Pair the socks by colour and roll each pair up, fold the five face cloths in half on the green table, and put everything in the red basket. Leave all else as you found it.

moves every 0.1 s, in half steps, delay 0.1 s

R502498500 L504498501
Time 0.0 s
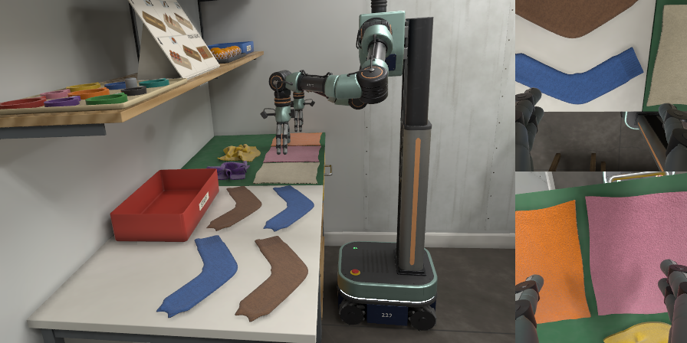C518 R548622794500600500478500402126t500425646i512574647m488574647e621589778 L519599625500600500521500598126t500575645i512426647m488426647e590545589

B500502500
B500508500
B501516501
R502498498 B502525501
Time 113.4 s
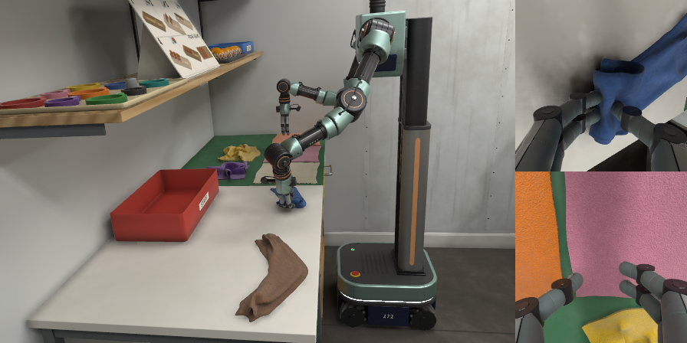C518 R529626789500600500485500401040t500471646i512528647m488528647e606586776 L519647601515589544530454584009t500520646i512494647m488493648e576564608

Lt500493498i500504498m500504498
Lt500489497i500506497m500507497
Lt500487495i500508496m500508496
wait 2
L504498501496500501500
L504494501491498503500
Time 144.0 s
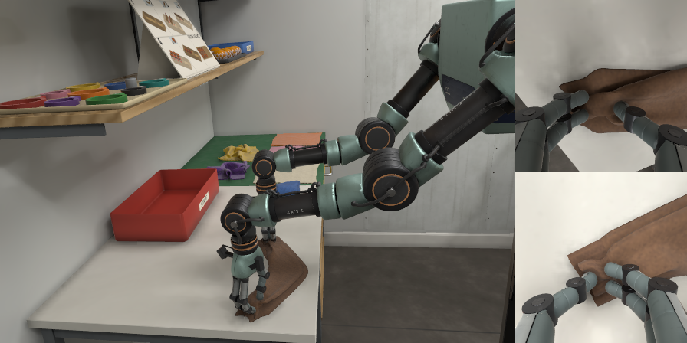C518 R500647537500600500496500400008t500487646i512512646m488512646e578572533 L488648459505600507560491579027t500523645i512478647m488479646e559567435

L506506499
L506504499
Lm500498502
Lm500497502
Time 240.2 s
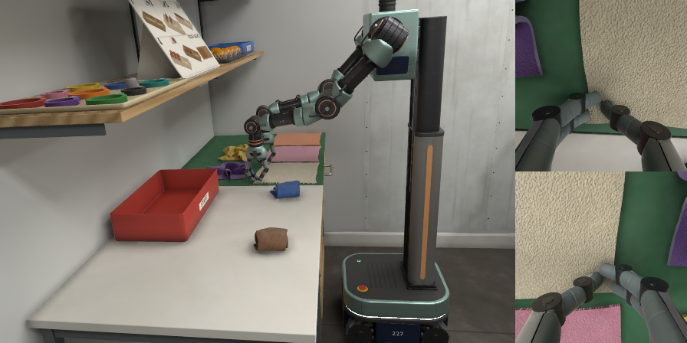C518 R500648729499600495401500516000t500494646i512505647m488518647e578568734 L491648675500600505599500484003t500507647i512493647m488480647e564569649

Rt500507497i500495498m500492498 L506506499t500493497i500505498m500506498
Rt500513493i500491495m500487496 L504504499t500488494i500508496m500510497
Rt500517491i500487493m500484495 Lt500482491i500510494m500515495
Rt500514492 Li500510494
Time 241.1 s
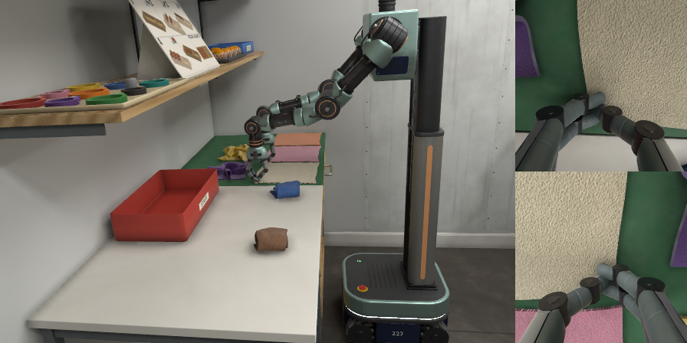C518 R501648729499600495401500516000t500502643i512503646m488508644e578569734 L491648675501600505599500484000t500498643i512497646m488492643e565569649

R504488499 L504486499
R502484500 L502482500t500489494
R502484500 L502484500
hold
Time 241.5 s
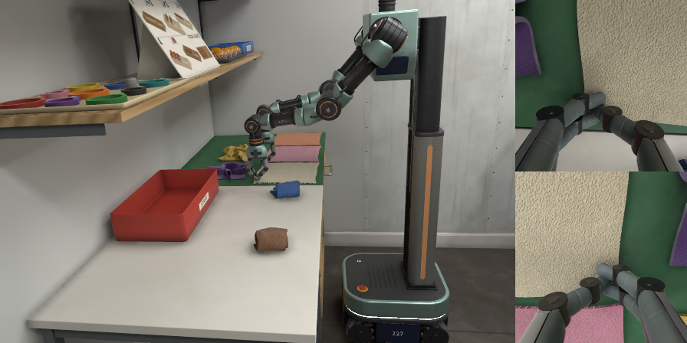C518 R501647729500600495401501516000t500502643i512503646m488508644e579569733 L492646675501600505599500484000t500498643i512497646m488492644e566570649

Li500512495m500505498
Rt500508495i500489495 Lt500492494i500511495
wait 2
Rt500502498i500495497m500499500 Lt500493496i500510496m500503499
Rt500499499i500497498m500502501 Lt500497497i500506497m500501500
R504498501t500489501i500507500m500508502 L504498499t500508500i500495499m500493501
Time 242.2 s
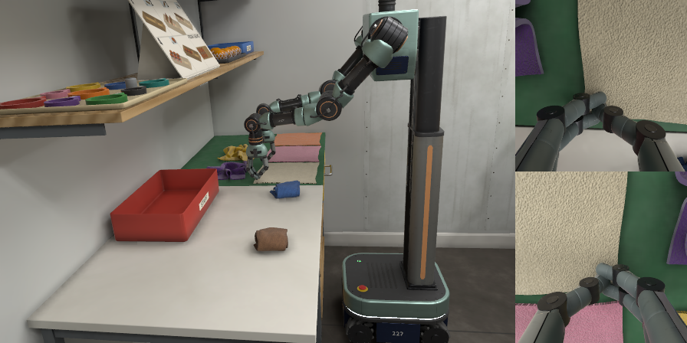C518 R501646729500600495401501516000t500501643i512503646m488508644e579569733 L492646675501600505599500484000t500499643i512498646m488492644e566570649

R506498499t500481502i500516501m500517502 L506498499502500500500t500518501i500485500m500484502
R508498499t500476502i500522501m500519502 L508498499t500530502i500479501m500480502
R509498497t500477501i500522501 L508498499i500476502m500485502
R509500497498500500500 L508498499t500515501
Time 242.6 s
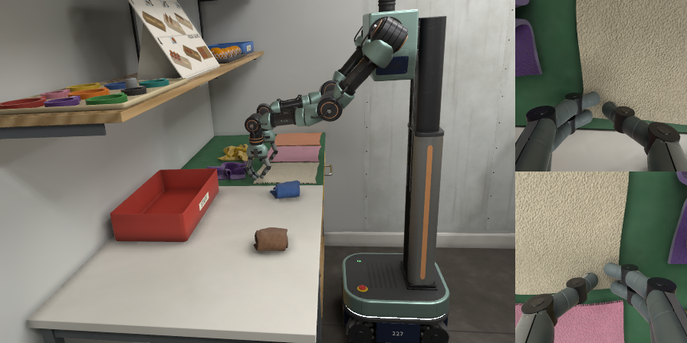C518 R502646729500600495401501516017t500484645i512515647m488521647e580570733 L492646675501600505599500484015t500515644i512487646m488480646e567571649

R509500497t500493500i500507500 L508498499
L506498499i500497500
R506498499500500502500 L506498499502500500500
R508498499 L508498499t500499501i500501500
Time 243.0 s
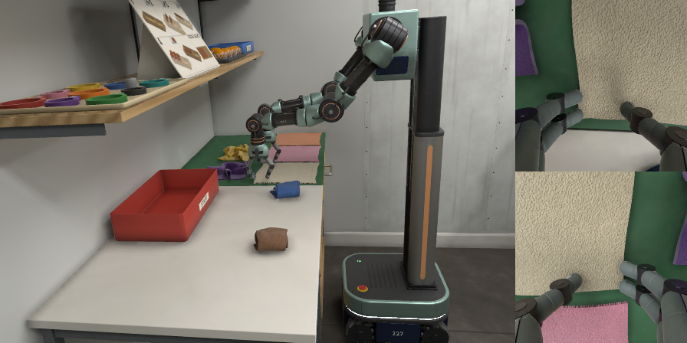C518 R503646728500600494401501516041t500470645i512528647m488528647e581571733 L493646675501600505599500484041t500530645i512471647m488472647e568572649

R509498497t500501501i500499500 L509500497
R507498497 L506498499t500499500
R506498499498500500500 L506498499
R508498499 L506498499
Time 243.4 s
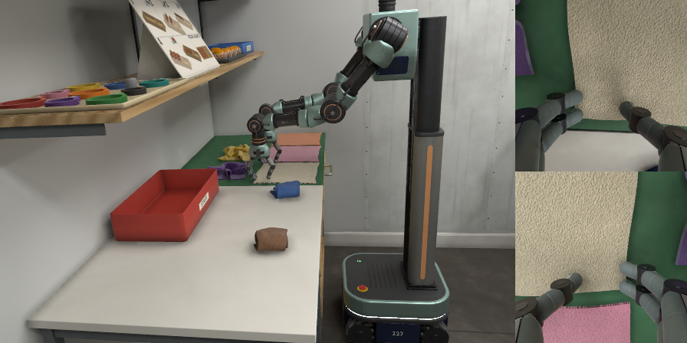C518 R504646728499600494401500516041t500470646i512528647m488528647e583572732 L494646674501600506599500484040t500529646i512472647m488472647e569573648

R508498499 L508498499502498500500
L508498499
hold
hold
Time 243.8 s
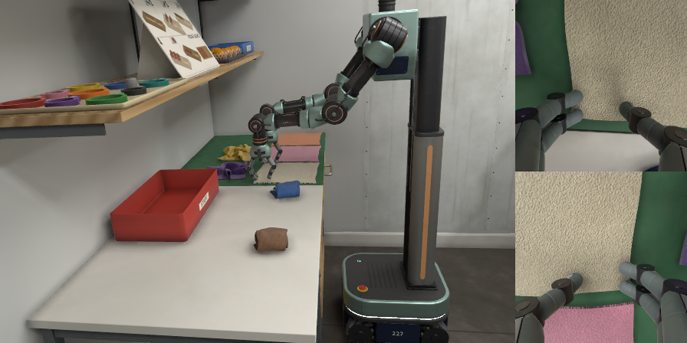C518 R505646728499600493401500516040t500471646i512528647m488528647e584573732 L495646674501600507599500485040t500529645i512472647m488472647e571574648

L502498500
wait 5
R502504500 L502504500
R502510500502500500500 L504510501498500500500
R502514500 L502514500
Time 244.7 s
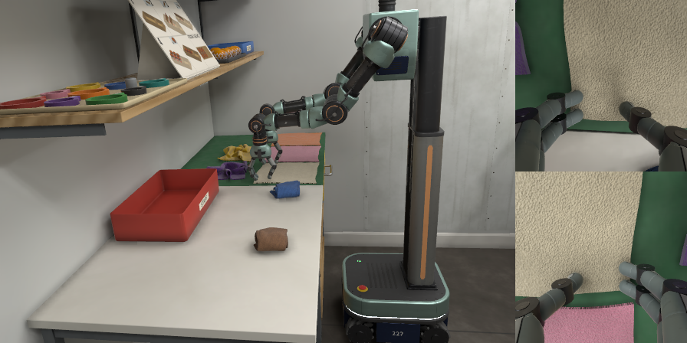C518 R505646728499600493401500516040t500471646i512528647m488528647e584573732 L496646674501600507599500485040t500529645i512472647m488472647e571574648

R502512498502500500500 L502514500498500502500
R504512499 L502512500
R504510499t500500499i500501500
R502506498500500498500t500500499 L504508499i500499500
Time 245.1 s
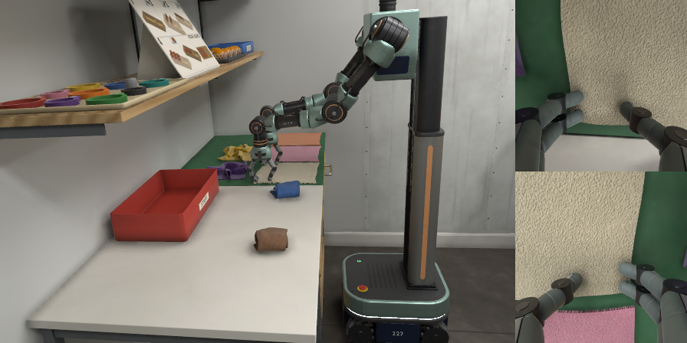C518 R505648728499600495401499516040t500471646i512527647m488528646e583572732 L496648675500600506599501485039t500529645i512473647m488473646e570573649

hold
hold
R504506499t500501500 L504508499m500498501
Ri500502500 Li500498500
hold
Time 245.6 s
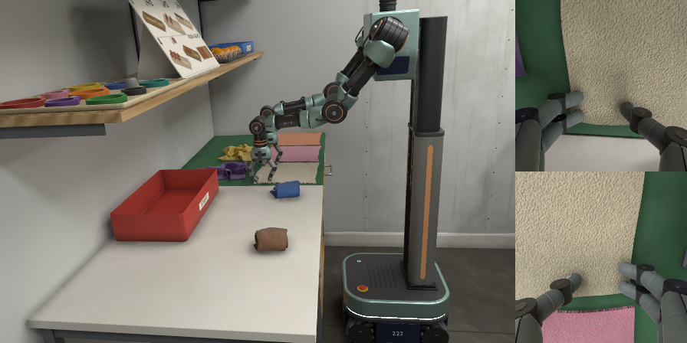C518 R505648728499600495401500516040t500470645i512527646m488527646e583572732 L495648675500600506599501485039t500529645i512473646m488473646e570573649

Rt500502500i500499500m500499500 Lt500498500i500501500m500500501
Rt500504500i500496500m500496500 Lt500496501i500504501m500504501
hold
Rt500505500i500496500 Lt500495500i500505500
Rt500505500i500495500m500496500 Lt500499499i500506499m500505500
Rt500505500 L504508499i500507499m500506500
Rt500500499i500495500m500500501
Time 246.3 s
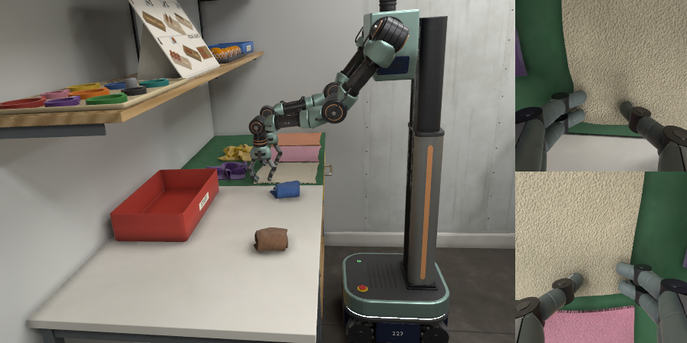C518 R505648728499600495401500516037t500472646i512524647m488527646e583572732 L495648675500600506599501485037t500530646i512477647m488475647e570573649

Rt500500499i500495500 Lt500499500i500505500m500501500
Ri500495500 Li500505500
R506506499i500494500m500501500 Lt500499500i500505500m500499500
Rt500500501 Li500506500
Ri500493499 Li500507499
Rt500503499i500495498m500498500 Li500504499
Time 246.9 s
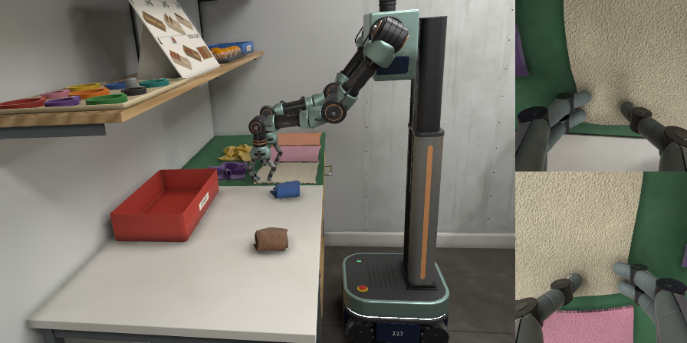C518 R504648728498600495401499516036t500470646i512521648m488526646e583572732 L495648675499600506599501485035t500530646i512481648m488476647e570573649

Rt500515496i500487496m500490498 Lt500491498i500509497m500506499
Rt500524491i500481492m500482495 Lt500480494i500516494m500514496
R506504499t500526490i500480492m500479494 Lt500472489i500522490m500521493
Rt500519492i500483493m500481494 Lt500477490i500519491m500520493
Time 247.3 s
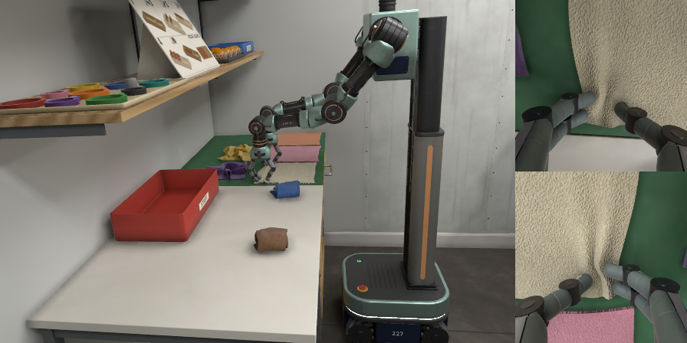C518 R504649728499600495401500516009t500487641i512508643m488517644e583572732 L495648675500600506599501485016t500519643i512490645m488482645e570573649

R504502501t500512496i500487496m500487497 L507504497t500485494i500514494m500515495
R504504501t500512495i500486495m500490497 L506504499i500514495
Rt500513495i500486495m500490497 L504506499t500487495
R504506499t500515494i500485494m500489496 Lt500486494i500515494m500510496
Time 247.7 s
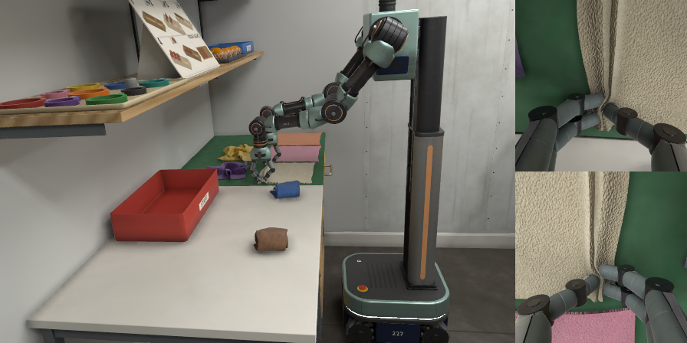C518 R505649728499600495401500516001t500490641i512506643m488509643e583572732 L495649675500600506599501485001t500511641i512495643m488492642e570574649

Ri500484494 Li500515494m500511497
Rt500515493m500488495 L506508499i500516494
Rt500516493i500483493 Lt500485493m500511496
Rt500516492m500487494 Lt500484493i500516493m500511496
Rt500517492i500483492 Lt500483492i500516492m500512495
R504506501498500500500 L507506497500502498500i500517492
R506502501494500501500 L507502497505502497500
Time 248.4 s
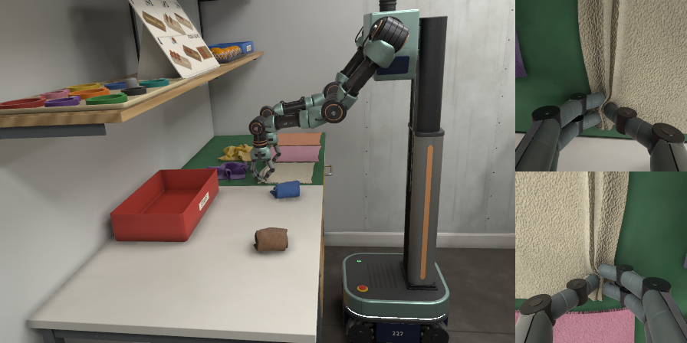C518 R505648728499600495401500516000t500490642i512505645m488508644e583572732 L495649675500600506599501485000t500511642i512496644m488493643e570573649

R508492501489498504500i500482492 L509492497511500498500
R508480501482498507500m500487494 L511480496516502499500
R512470502476500510500t500518491 L511468494520502502500t500482491
R516464501474500512500i500482491m500486494 L514462492524502502500i500517491m500512494
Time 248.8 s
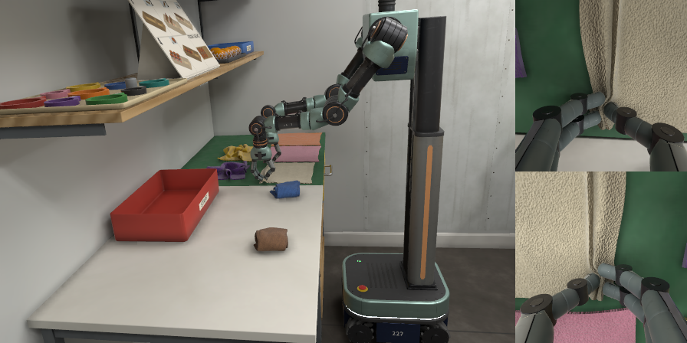C518 R505647728496599487401498515000t500490642i512504645m488508644e586575734 L496647675501599513599501484000t500511642i512496645m488494643e572576646

R520464502475498514500 L519460493525502507500
R524464500476496518500 L524462492525502510500i500518491
R533464498478496522500t500516491m500485493 L532464490524504514500m500513494
R543466496479496525500 L541466489523504516500
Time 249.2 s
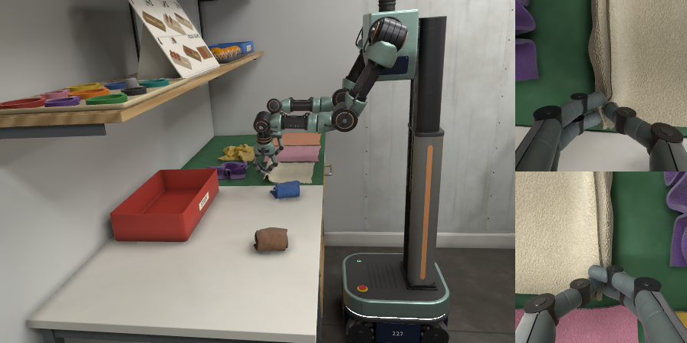C518 R508639727487594469402491515000t500493642i512495641m488508644e596581737 L499639674497595530598509483000t500511642i512496645m488493643e580581640

R548474494481496525500 L549474488521504518500
R550484495484496523500i500491495 L551486489521502520500t500482491
R552496493489498527500 L553498487518502524500
R556506492495498530500 L555504487514504525500
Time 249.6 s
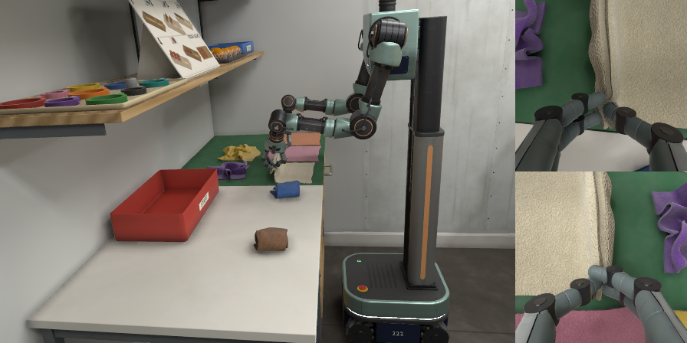C518 R516634726473587458404477515000t500494642i512495641m488508644e613588739 L507634672487590543596522483000t500511642i512497645m488494644e596588633

R558512492497498530500m500484493 L557510488512504526500t500482491i500518491
R558514492497496530500 L559514488509502528500
R554516491499498528500 L557518488508502526500m500514494
R552520493502498525500t500516491 L553520489508502524500t500482491i500519490
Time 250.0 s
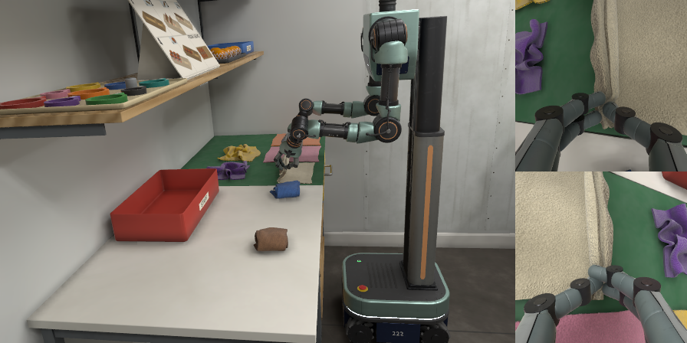C518 R529636724455576453411456514000t500494642i512494642m488508644e634590738 L520636669470580552589544485000t500510642i512497646m488494644e616590626

R550528493502500521500 L549528488506500521500
R546532494503500519500 L545532490503500519500t500481490m500514493
R540532495503500517500 L540532491501500516500
R531528497502500513500 L532526491502500513500i500519490
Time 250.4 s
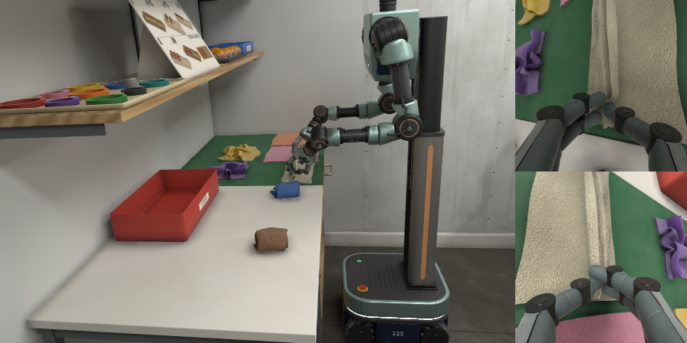C518 R539641722444569454419442512000t500494642i512495642m488508644e649588736 L530641667458572556581558486000t500510643i512497646m488494644e632588622

R521520498501500508500 L521520494503500509500
R513512498501500506500 L513514496501500504500t500483491m500516493
R506506499t500516491 L506506499
L504502501500500502500m500517492
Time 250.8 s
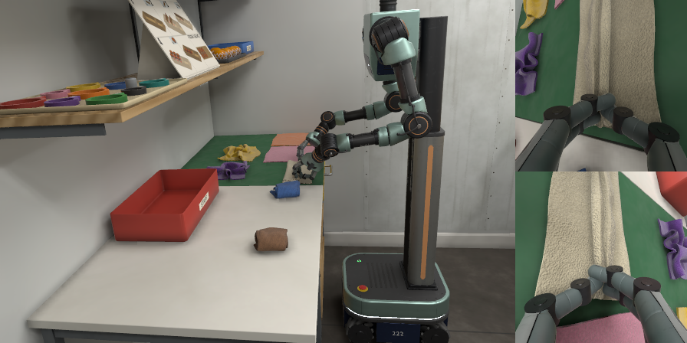C518 R543645722439565455424437512000t500494642i512495642m488508645e655587736 L534645666454568556577563487000t500508642i512507642m488493645e638587621

Lt500482490
hold
Ri500490495
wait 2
R500500500t500517491
Rm500483493
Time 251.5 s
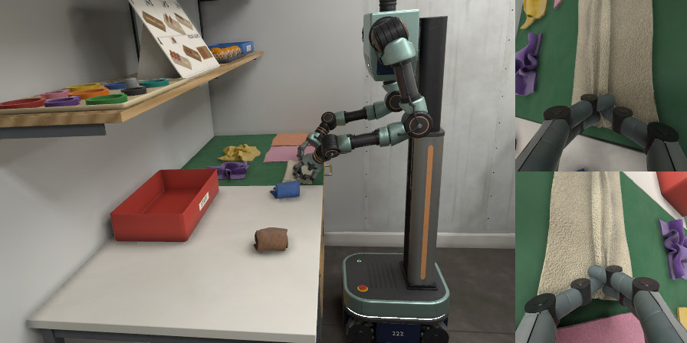C518 R543646722439565455424436512000t500494642i512494642m488508645e655587736 L535646666453568556576564487000t500508642i512507642m488493645e638586621

R500500500
Ri500489494
Rt500518490m500482492
Rt500516491i500491495m500484493 Lt500484491i500508495m500516493
Rt500506496i500503499m500494496 Lt500494497i500496500m500506497
Rt500491501i500514502m500507500 Lt500508502i500485503m500492501
Rt500483503i500520503m500514501 Lt500515503i500479503m500486501
Rt500481504i500524505m500514502 Lt500517503i500475504m500485501
